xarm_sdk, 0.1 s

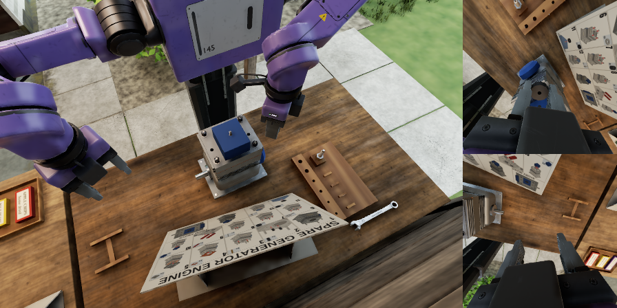R 389 -383 1126, 0 0 -100, 42 -91 0, 60. L 400 -8 1080, 1 0 -100, 69 -73 0, 30. Base. Camera 643 -215 1539, -43 16 -89, 42 91 -4
right.set_servo_cartesian([388.6, -382.9, 1126.2, 179.9, 0.1, 24.7])
right.set_gripper_position(545)
left.set_servo_cartesian([400.0, -7.6, 1079.6, 180.0, -0.4, 43.3])
left.set_gripper_position(270)
base.move(0.0, 0.0, 0.0)

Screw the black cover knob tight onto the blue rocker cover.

right.set_servo_cartesian([388.6, -383.0, 1126.2, 180.0, 0.0, 24.7])
left.set_servo_cartesian([371.1, -68.1, 1095.5, 180.1, 0.3, 55.3])
left.set_gripper_position(217)
